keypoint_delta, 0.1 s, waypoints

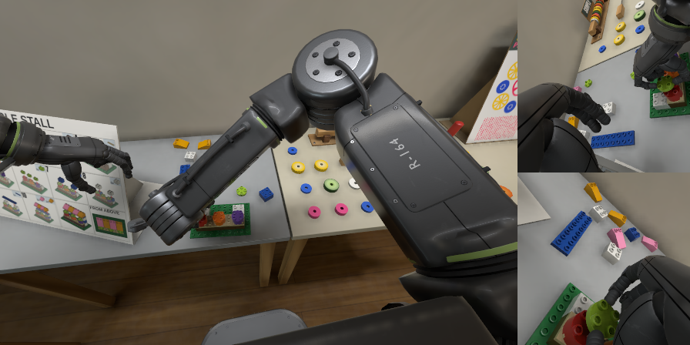R -148 454 246, 0 100 0, -5 0 100, 17, tips 14 19 91, 15 58 92, 5 38 53, -8 35 47, -18 35 43. L -297 320 247, 0 100 0, -77 0 -64, 54, tips 12 -6 104, 20 -73 105, 6 -73 105, -8 -34 55, -18 -33 50. Base. Head -10 50. Camera 522, 0 77 64, 100 0 0

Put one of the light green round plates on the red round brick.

R499507497498500514499501485t501510497i501490496m500500500r500500500l501499501 L500500499505500503497500498t500500500i500500500m500500500r500501499l500500500 B501500500 E498500
